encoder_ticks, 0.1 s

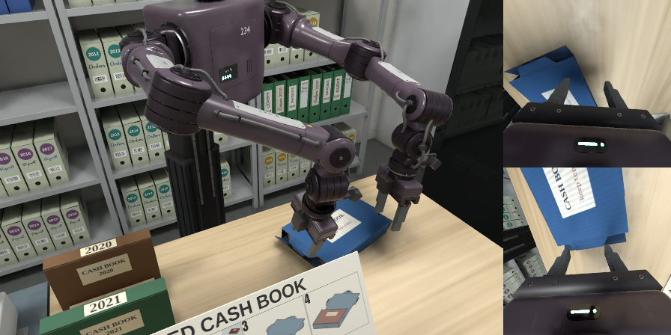R joints 93 27 -116 83 -70 23 77, 466 -130 81, -29 12 -95, 88 -35 -31, 66. L joints 75 12 -78 51 -84 -10 3, 583 55 91, -3 -14 -99, 83 -56 5, 66. Torso joints 823. Base. Camera 821 -669 693, -58 61 -54, 74 68 -3
3106,2356,731,2989,1255,2310,2927,66,2900,2181,1161,2634,1094,1935,2077,66,823,0,0,2048

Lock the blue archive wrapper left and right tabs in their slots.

3088,2342,707,2895,1246,2375,2866,66,2993,2183,944,2614,1093,2165,2271,66,823,0,0,2048
